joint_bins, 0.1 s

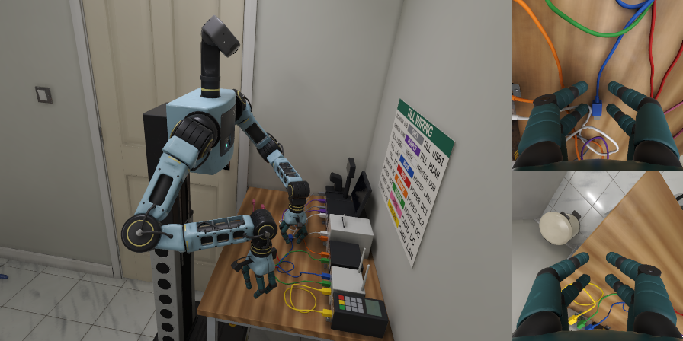R joints -26 41 2 129 37 -95 -110, 296 -315 98, 0 0 -100, -68 73 0, 22, tips 18 -19 131, 19 19 131, -19 19 131, -19 -19 131. L joints 35 22 -72 92 40 -85 77, 382 49 31, 0 0 -100, -97 -23 0, 26, tips 19 21 131, 19 -21 131, -19 -21 131, -19 21 131. Torso joints 870. Base. Camera 367 -1021 798, -13 90 -41, 98 17 6

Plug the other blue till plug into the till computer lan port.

128 128 128 128 128 128 128 52 128 128 128 128 128 128 128 128 128 128 128 128 128 125 127 124 127 130 127 62 128 128 128 128 128 128 128 128 128 128 128 128 128 128 128 128
